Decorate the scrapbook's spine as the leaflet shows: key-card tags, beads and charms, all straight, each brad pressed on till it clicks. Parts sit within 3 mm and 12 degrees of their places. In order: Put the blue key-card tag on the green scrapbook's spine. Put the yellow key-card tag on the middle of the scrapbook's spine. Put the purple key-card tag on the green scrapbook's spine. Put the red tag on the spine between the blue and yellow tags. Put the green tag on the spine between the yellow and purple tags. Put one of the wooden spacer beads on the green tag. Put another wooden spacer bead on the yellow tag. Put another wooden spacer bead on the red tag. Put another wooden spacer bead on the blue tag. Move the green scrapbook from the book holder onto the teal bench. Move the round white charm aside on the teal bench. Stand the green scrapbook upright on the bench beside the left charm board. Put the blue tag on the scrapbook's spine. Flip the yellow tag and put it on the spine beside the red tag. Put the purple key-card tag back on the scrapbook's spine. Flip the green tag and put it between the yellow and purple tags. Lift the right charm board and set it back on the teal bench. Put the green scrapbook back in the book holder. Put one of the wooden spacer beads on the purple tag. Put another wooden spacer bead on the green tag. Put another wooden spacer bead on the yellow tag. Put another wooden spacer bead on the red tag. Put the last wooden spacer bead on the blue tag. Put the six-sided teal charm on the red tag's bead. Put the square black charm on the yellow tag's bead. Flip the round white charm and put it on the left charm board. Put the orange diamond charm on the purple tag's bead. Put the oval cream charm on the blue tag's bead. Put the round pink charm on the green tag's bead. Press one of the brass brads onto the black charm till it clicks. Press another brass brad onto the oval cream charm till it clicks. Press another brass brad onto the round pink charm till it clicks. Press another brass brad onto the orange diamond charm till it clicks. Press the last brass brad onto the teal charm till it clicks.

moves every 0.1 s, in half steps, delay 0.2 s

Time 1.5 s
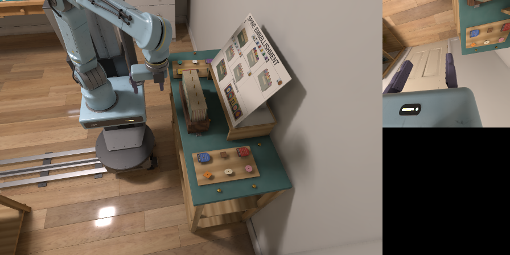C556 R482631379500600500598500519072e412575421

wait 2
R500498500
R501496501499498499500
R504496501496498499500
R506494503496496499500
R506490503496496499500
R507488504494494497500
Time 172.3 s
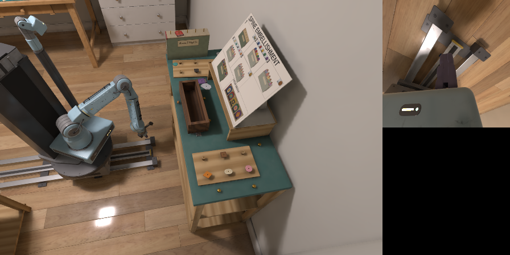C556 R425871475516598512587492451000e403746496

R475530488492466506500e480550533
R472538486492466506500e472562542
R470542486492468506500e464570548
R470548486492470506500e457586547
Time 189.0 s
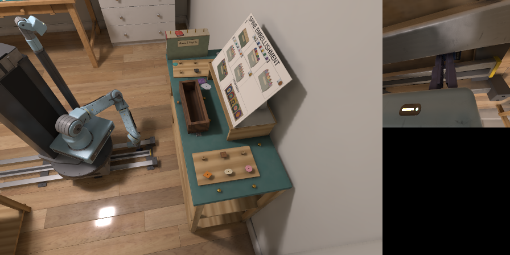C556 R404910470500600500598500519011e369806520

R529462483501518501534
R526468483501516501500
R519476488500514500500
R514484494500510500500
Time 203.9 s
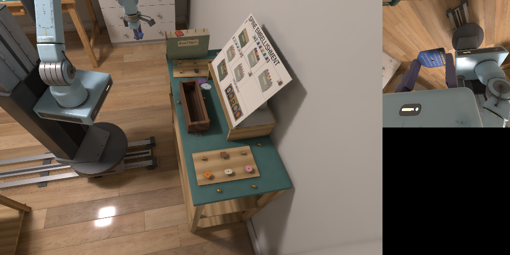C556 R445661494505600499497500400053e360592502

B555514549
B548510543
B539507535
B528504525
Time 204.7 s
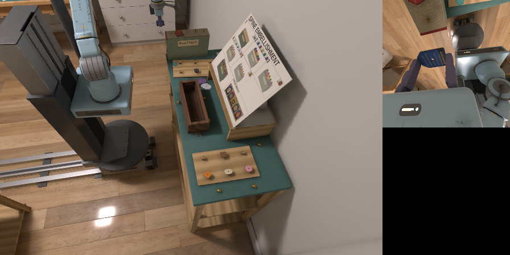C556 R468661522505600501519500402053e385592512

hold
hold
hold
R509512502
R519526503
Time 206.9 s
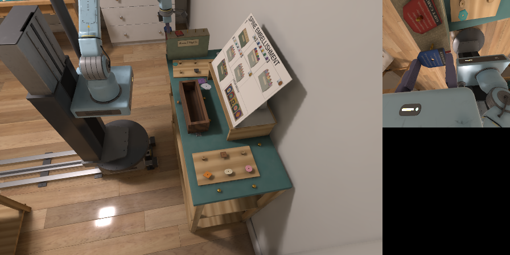C556 R477671524505600501519500402053e396597519

R511504502
R509506502
R509506502
R507506501
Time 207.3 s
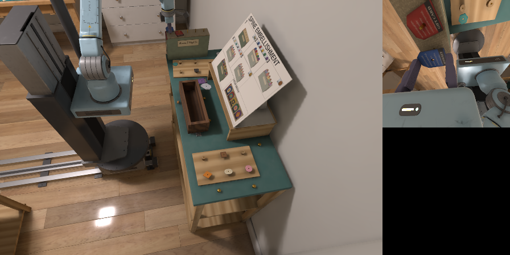C556 R480671524505600501519500402053e398598520

R503506500
R500506500
R500506500
R500506500
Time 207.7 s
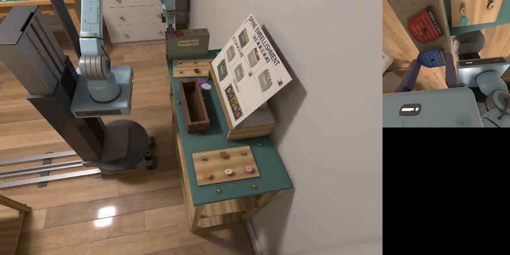C556 R481673524505600501519500402053e400599521

R499508499
R500500500
hold
R500496500
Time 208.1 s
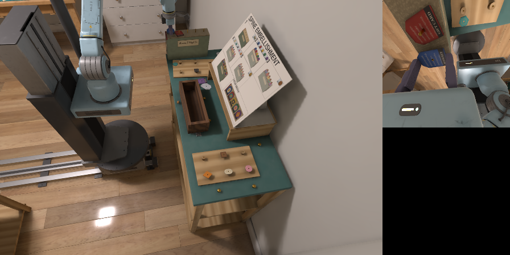C556 R481674524505600501519500402053e400600521

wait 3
R499500499
R499502499
R499504499
R500506500
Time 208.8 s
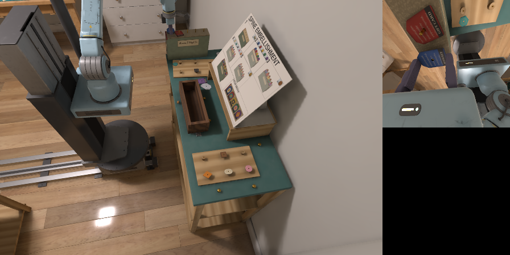C556 R481673524505600501519500402053e400599521

R500510500
R500512500
R500514500
R500512500
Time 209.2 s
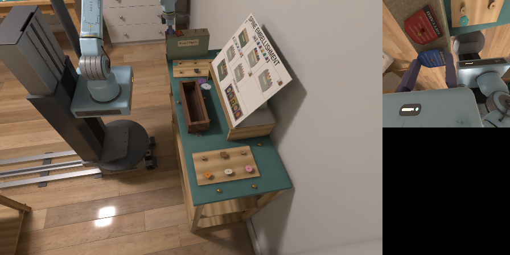C556 R481675524505600501519500402053e400600521

R500512500
R500508500
R500504500
hold
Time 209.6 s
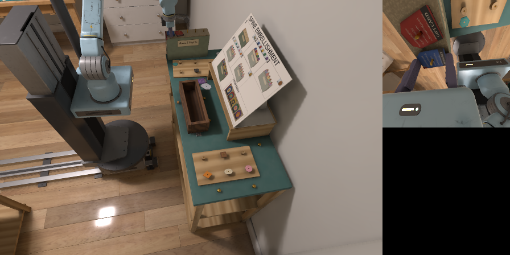C556 R480678524505600501519500402053e400601523

hold
R500500500500498500514
hold
hold
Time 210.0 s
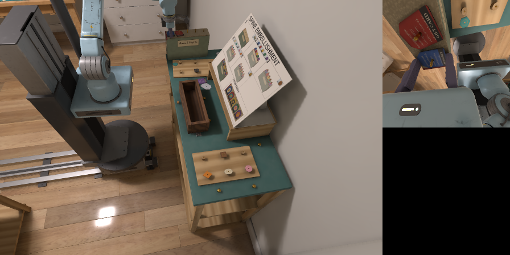C556 R480678524505600501519500402053e400601523

hold
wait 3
R501500496
R502498491
R508490494
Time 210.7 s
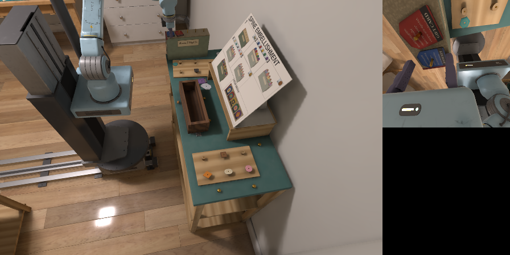C556 R480678524505600501520500402067e401601523

R517486499
R527490503500492500500
R534498507501484501500
R539502508501480501500
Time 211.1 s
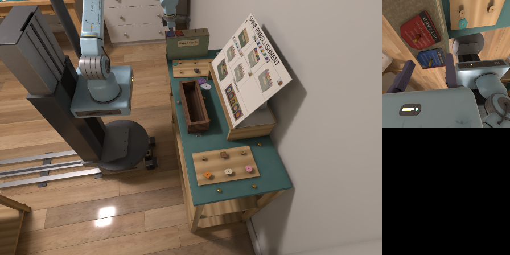C556 R482676523505600501520500402067e402600522

R540502507500478500500
R534502507501482499500
R526504507501486499500
R513508506
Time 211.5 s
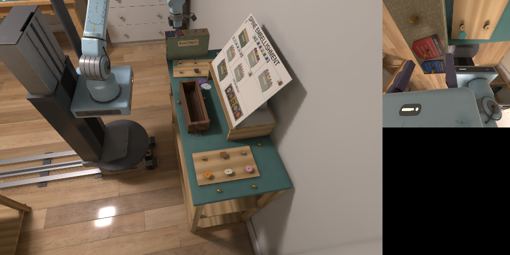C556 R491676524504600502534500406067e410602522

R503512508
R497510506500500500500
R497504506
hold
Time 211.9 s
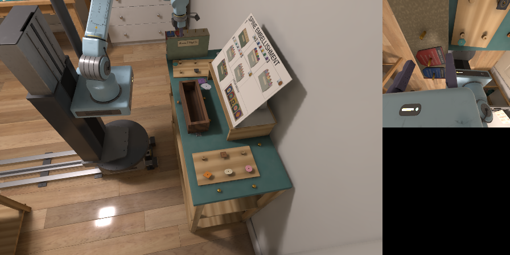C556 R494678526505600503540500408067e413603523

hold
R499500499500500500485
hold
R500500500
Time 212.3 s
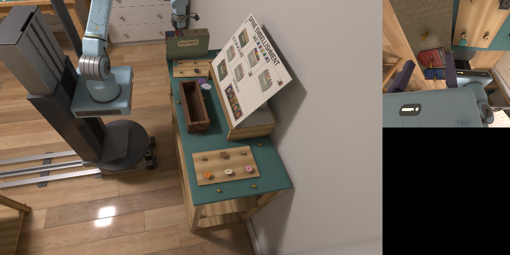C556 R494678527505600503540500408067e413603523

hold
R500500500500500500497
hold
hold
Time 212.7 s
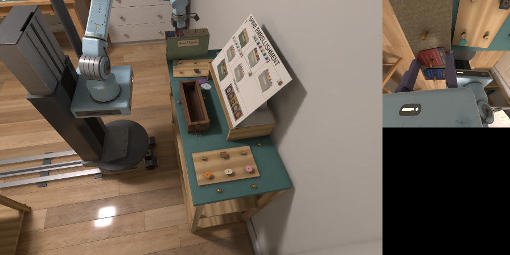C556 R494678527505600503540500408053e413603523

R499500499500508500500
R496500499500516500500
R496500499500520500500
R496500499500520500500
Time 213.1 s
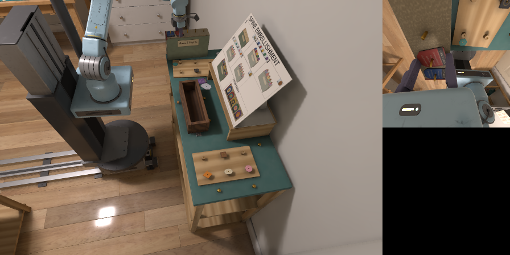C556 R493678527505600503537501407053e413603523

R496500499500518500500e495508509
R497500500500514500500
R500500500500508500500
R500500500500502500511
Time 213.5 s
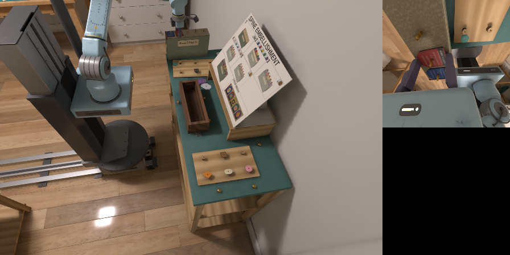C556 R492678526505600502524501403053e412604524

hold
hold
hold
hold
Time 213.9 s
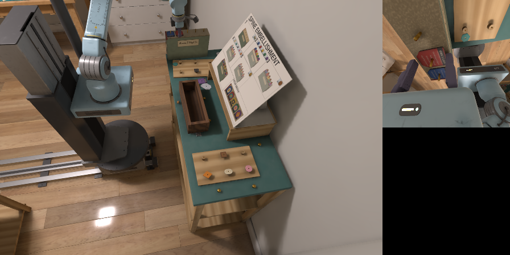C556 R492678526505600502520501402064e411604525

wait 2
R501498496
R502494491
R501482493
R500468497
R498458496501500496500
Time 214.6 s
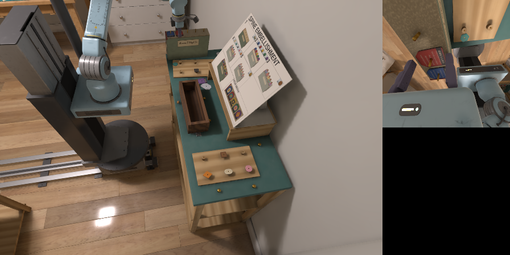C556 R493678526505600502520501402064e411604524

R499454489501502490500
R498458482503502481500
R499466477505500474500
R499474480505500477500
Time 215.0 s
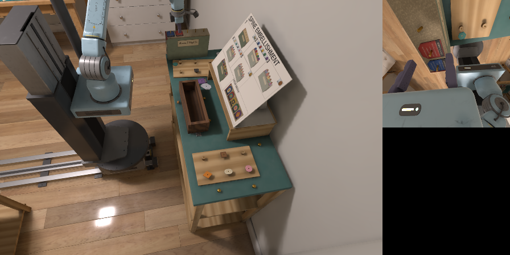C556 R492669524509600502520500402064e408600521

R501482487504500484500
R501492493
R499498499500500497500
hold
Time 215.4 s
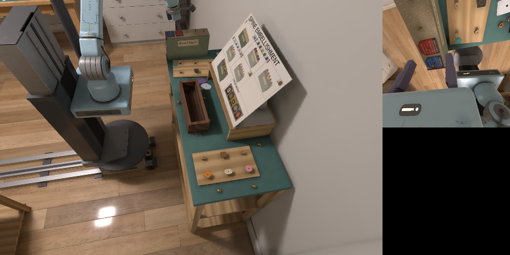C556 R492664520524597506520501402064e400597518

hold
R508490488500498500500
R517482475500496500500
R529484456499484501500
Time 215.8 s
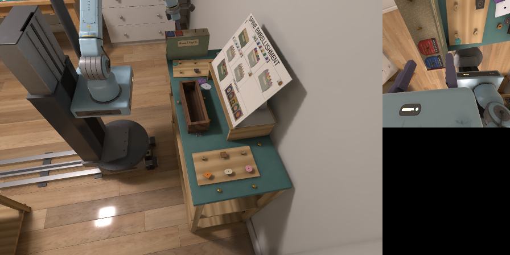C556 R492663520525597506520500402064e399596518

R537492445497472500488
R538496440497466500500
R533498446497464503500e548486468
R532502450497462503500
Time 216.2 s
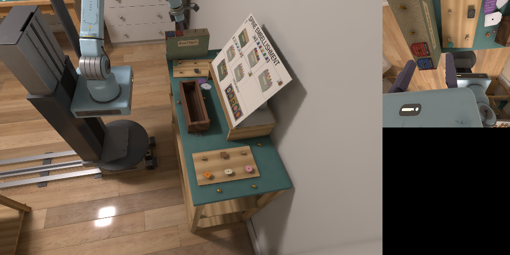C556 R498660511524597507531499405062e406593513

R531504455496462502500
R528506458497462500500
R525514461497464500500
R524520459497464500500
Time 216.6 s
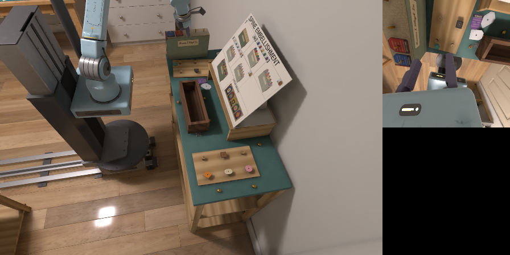C556 R505660500520597511557498418052e417590506

R522522464496462502500
R520526469496462502500
R519532471499462501500
R516534474499462501500
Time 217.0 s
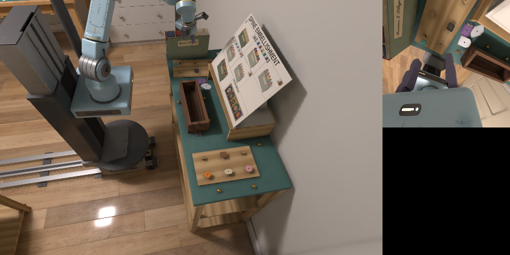C556 R510664492516598514578496437052e426590500

R514536475496464502500
R512540478496464502500e540518501
R512542478497464500500e540520501
R512544481497464500500
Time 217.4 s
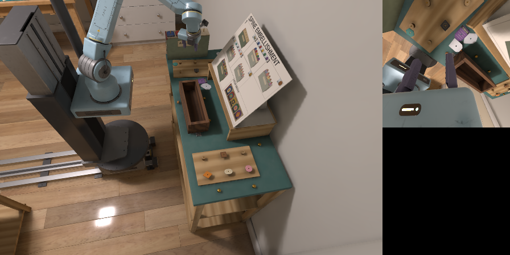C556 R514672486511598516592496462052e435592498

R509546484496462502500
R509548484496462502500
R509552481497464500500
R510558480497464500500
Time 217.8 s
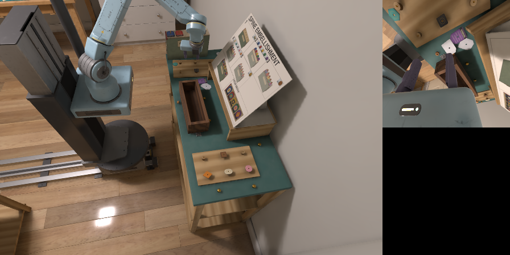C556 R516681482506599516599496489052e444597498

R510560480496464502500
R511562483497466503500
R511558483499474501500
R509546484499484499500
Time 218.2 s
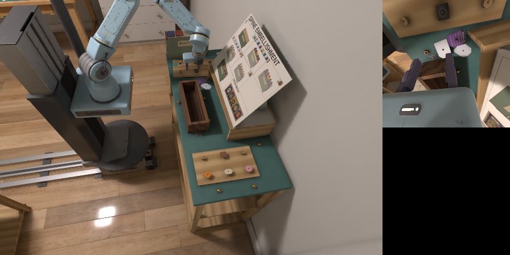C556 R519694477501599514598497518052e453603497

R507528490e517520505
R501514496
hold
R500500500500500500500
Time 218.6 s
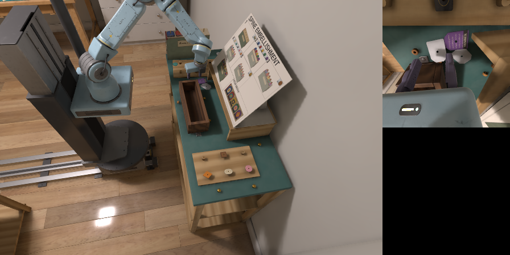C556 R521704474499599513595497531052e460609497

hold
R500502500
R500514500500500503500
R501528501499500504500
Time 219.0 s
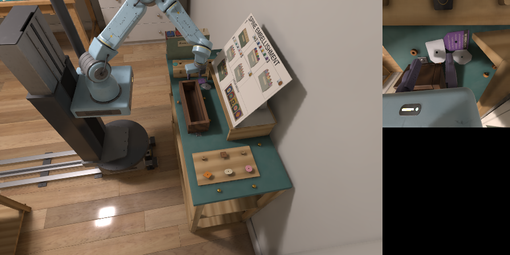C556 R521705474499599513595497531052e460609497

R501534501499502504500
R501532501
R501526499499500501500
R499520499
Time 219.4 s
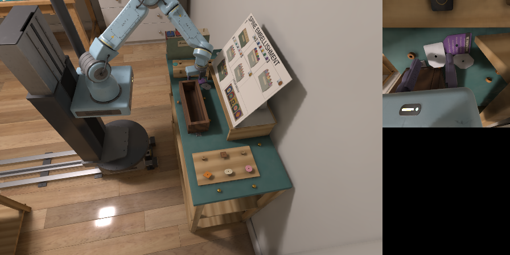C556 R521710475496599512595500530052e463612497

R496512499
R493506499
hold
R497500500
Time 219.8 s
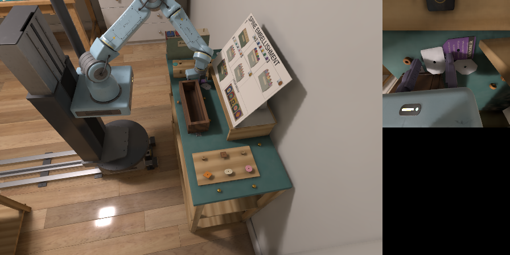C556 R521714474496599512595501530052e464615498

R499500499500500500486
hold
hold
hold
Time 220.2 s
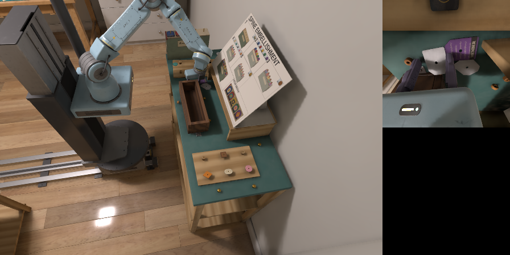C556 R520714474496599512595500530050e464615498

R500500500500500500494
hold
hold
hold
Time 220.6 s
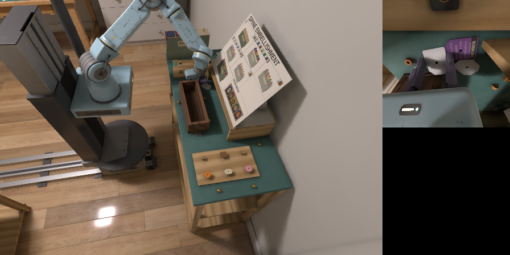C556 R520714474496599512595500530041e464615498

R500498500
R501488501
R500476503
R496468504
R495464506
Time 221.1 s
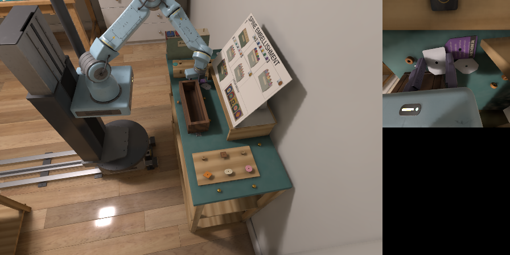C556 R520713474496599512595500530041e464614498

R492460506
R489456506
R489462503
R492474503e483488504
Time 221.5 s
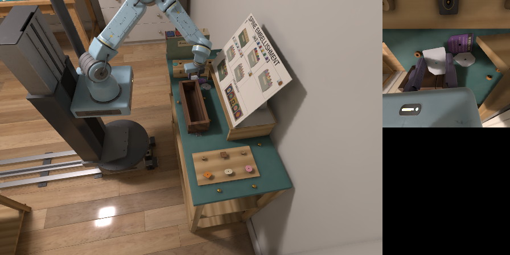C556 R518704475496599512595500530041e459609497

R496488502
hold
hold
hold
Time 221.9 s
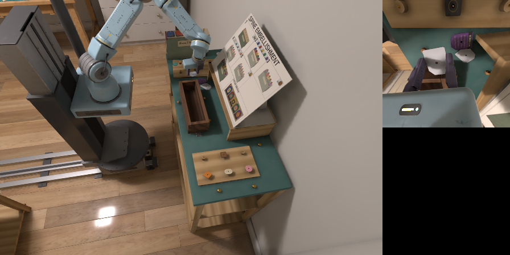C556 R517699476496599512595500530041e456606498

R496496496503512500500
R490492493504522498500
R487488491506528497500
R485488489507532495500
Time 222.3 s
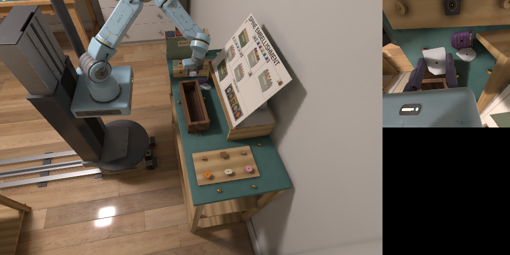C556 R516699475497599513597500524041e455605497

R482486487508536497500
R482486487508536497500
R484486488508534497500
R484486488508534497500
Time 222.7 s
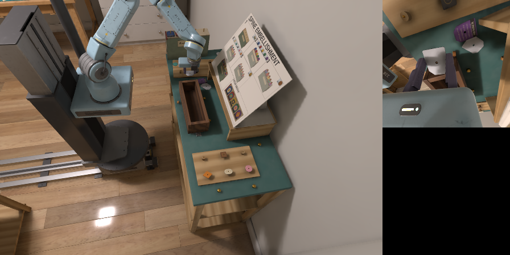C556 R513696473503598519600497499041e452601495

R484486488508536497500
R482486487508536497500e477482495
R484486485507536495500e477482495
R484486488506534497500
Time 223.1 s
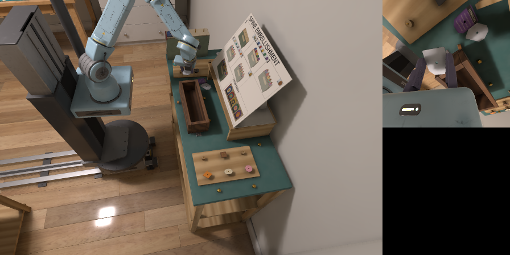C556 R509693470512597523596495472041e447596492

R484486485507536498500
R482486487508536497500
R484486485508534497500
R484486485508536497500
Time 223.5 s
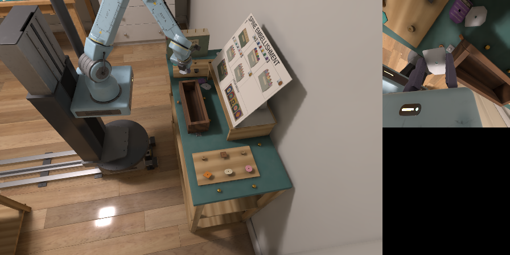C556 R505690467520595524584495447041e442591490

R485486487508536497500
R484488485508534497500
R485488481508536497500e476486491
R488488478510536498500e478488491
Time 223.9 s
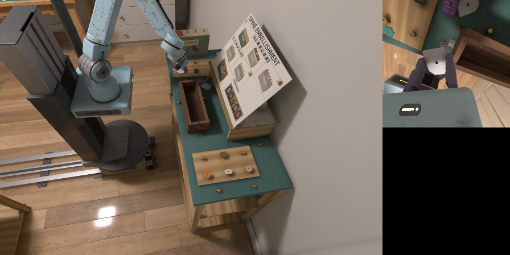C556 R502687464529593523567497426041e436587487

R488490475511534499500e485488484
R490492469513534498500e489488479
R493492466514532499500
R494494462516532501500
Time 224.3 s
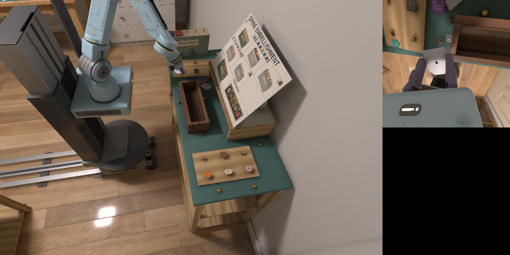C556 R499685459536591522545503411041e432584484

R497496456517532499500
R498498455518532501500
R498496452518532501500
R498496449518532501500
